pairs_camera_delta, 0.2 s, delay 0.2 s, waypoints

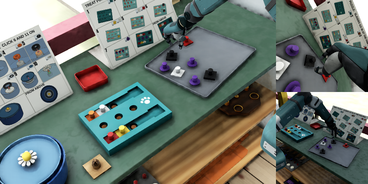R 157 -201 1494, 23 59 78, -77 -38 51, 20, tips 15 23 124, 15 71 125, 7 44 74. Camera 1785, -9 -72 -68

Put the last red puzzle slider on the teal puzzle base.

position x=+44 y=-59 z=+61 rotation rx=+2.1 ry=+3.8 rz=+2.3 thumb thumb_x=+0 thumb_y=+0 thumb_z=+0 index index_x=+0 index_y=+0 index_z=+0 middle middle_x=+0 middle_y=+0 middle_z=+0
